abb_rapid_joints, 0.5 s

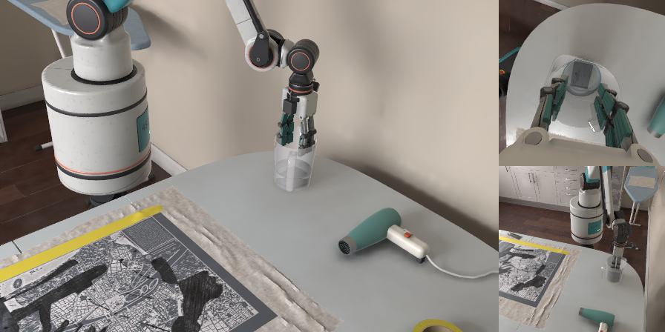R joints 13 44 151 0 90 -60, 596 -126 131, 0 0 -100, 74 -67 0, 59. Torso joints 178. Camera 548 -1480 917, -5 84 -54, 100 8 3
MoveAbsJ [12.5,44.4,151.4,-0.1,89.7,-60.4], vmax, fine, tool0;
g_MoveTo 58.5;
Set_torso [177.8];

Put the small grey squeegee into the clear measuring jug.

MoveAbsJ [12.5,32.8,139.1,-0.1,90.0,-60.4], vmax, fine, tool0;
g_MoveTo 105.3;
